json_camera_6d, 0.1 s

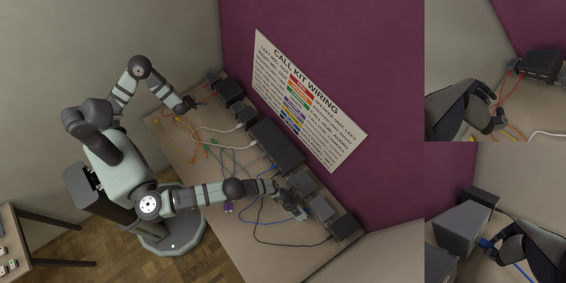R 434 330 1309, 50 15 86, 45 80 -40, 3, tips 13 29 103, 13 50 105, 5 38 52, -9 36 47. L -86 -190 1429, 29 35 89, 24 87 -42, 10, tips 14 -23 91, 15 -55 92, 6 -37 62, -9 -34 55. Base. Camera 1411, -9 -42 -91
{"right": {"position": [0.434, 0.330, 1.309], "rotation": [0.741, -0.587, -0.326, 0.453, 0.795, -0.403], "gripper": 0.003, "thumb": [0.013, 0.029, 0.103], "index": [0.013, 0.050, 0.105], "middle": [0.005, 0.038, 0.052], "ring": [-0.009, 0.036, 0.047]}, "left": {"position": [-0.086, -0.190, 1.429], "rotation": [0.926, -0.340, -0.166, 0.244, 0.873, -0.423], "gripper": 0.010, "thumb": [0.014, -0.023, 0.091], "index": [0.015, -0.055, 0.092], "middle": [0.006, -0.037, 0.062], "ring": [-0.009, -0.034, 0.055]}, "base": [0.000, 0.000, 0.000]}

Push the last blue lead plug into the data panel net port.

{"right": {"position": [0.436, 0.329, 1.309], "rotation": [0.739, -0.588, -0.328, 0.455, 0.795, -0.402], "gripper": 0.000, "thumb": [0.018, 0.056, 0.090], "index": [0.019, 0.022, 0.090], "middle": [0.005, 0.038, 0.052], "ring": [-0.009, 0.036, 0.047]}, "left": {"position": [-0.086, -0.190, 1.429], "rotation": [0.926, -0.340, -0.166, 0.244, 0.873, -0.423], "gripper": 0.010, "thumb": [0.014, -0.023, 0.091], "index": [0.015, -0.055, 0.092], "middle": [0.006, -0.037, 0.061], "ring": [-0.009, -0.034, 0.055]}, "base": [0.000, 0.000, 0.000]}
